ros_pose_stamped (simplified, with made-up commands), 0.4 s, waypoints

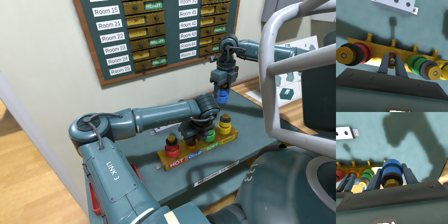R 513 -187 158, -1 1 -100, 23 -97 -2, 53. L 424 7 72, 37 2 -93, 6 -100 0, 18. Base. Camera 7 243 552, 76 -28 -59, -39 -92 -7
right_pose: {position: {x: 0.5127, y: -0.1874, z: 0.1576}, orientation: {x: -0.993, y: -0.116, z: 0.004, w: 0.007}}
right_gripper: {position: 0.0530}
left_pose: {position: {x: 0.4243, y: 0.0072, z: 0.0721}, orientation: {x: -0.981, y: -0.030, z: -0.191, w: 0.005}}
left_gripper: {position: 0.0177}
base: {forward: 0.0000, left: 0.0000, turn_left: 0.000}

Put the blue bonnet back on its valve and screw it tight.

right_pose: {position: {x: 0.5126, y: -0.1874, z: 0.1584}, orientation: {x: -0.993, y: -0.116, z: 0.003, w: 0.007}}
right_gripper: {position: 0.0452}
left_gripper: {position: 0.0287}
base: {forward: -0.0001, left: 0.0000, turn_left: 0.000}
